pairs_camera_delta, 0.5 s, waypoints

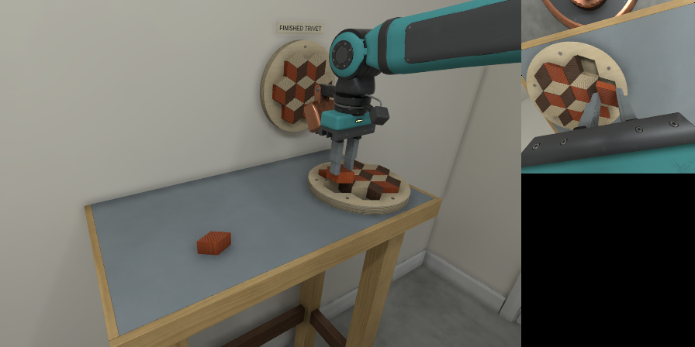R 172 -14 646, -2 90 43, -85 21 -49, 29. Camera 342, 2 -90 -44

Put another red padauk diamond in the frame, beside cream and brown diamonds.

position x=-4 y=+12 z=+4 rotation rx=+0.0 ry=-0.1 rz=+0.0 grip=-6
